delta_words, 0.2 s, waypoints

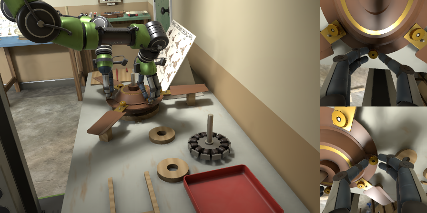R -57 431 944, 5 100 -5, 62 -7 -78, 22, tips 0 -20 145, 12 18 146, -12 18 147. L -217 431 1004, -1 100 7, 11 7 -99, 22, tips 0 20 145, 12 -19 146, -12 -19 147. Base. Camera 526, -2 45 89, 100 4 0

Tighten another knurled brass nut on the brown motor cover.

R left 1 down 2 ccw 38 tipleft 1 open 2t500500500i500501500m500501500 L right 2 down 2 near 1 ccw 36 tipright 1 open 2t500501500i500498500m500499500 B500500500
